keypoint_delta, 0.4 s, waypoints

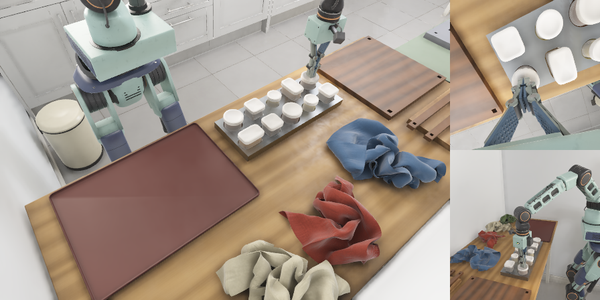R 295 592 802, 0 100 0, -88 0 -47, 0. Base. Camera 669, 2 78 62, 100 -2 0

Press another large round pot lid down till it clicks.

R507488490498501500498501500 B500500500
